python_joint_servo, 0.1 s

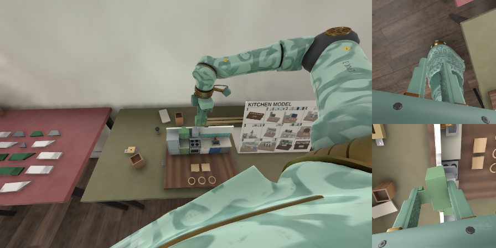R joints 105 54 -115 112 -114 88 -45, 413 -263 260, -1 0 -100, -97 25 0, 39. L joints -1 74 13 125 133 -136 113, 307 426 304, -1 0 -100, 50 -86 -1, 20. Torso joints 476. Base. Head -26 50. Camera 97 -33 669, 57 -28 -77, -44 -90 0
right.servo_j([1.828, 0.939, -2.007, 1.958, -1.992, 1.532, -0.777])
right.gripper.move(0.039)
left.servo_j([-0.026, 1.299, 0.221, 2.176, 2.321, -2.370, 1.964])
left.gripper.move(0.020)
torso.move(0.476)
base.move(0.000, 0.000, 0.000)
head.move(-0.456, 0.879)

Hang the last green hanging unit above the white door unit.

right.servo_j([1.829, 0.940, -2.008, 1.959, -1.992, 1.533, -0.777])
right.gripper.move(0.031)
left.servo_j([-0.030, 1.298, 0.226, 2.179, 2.322, -2.371, 1.965])
base.move(0.004, 0.022, -0.088)
